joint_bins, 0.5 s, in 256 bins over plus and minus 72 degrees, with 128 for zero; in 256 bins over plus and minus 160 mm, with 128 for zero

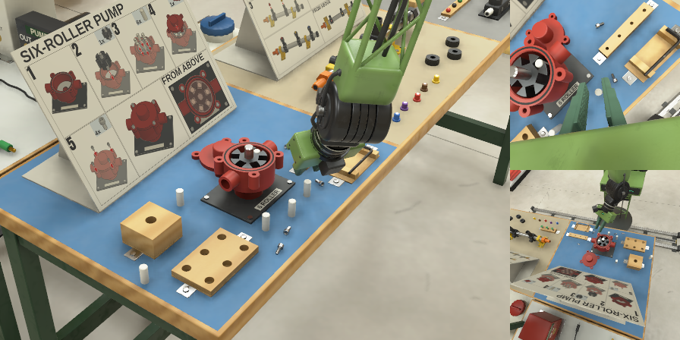R joints -10 30 139 -124 29 -16, 691 9 53, 49 -32 -81, -54 -84 0, 23. Torso joints 586. Camera 178 902 795, 46 -66 -59, -82 -58 1

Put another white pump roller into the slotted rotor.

128 132 129 121 131 136 57 128
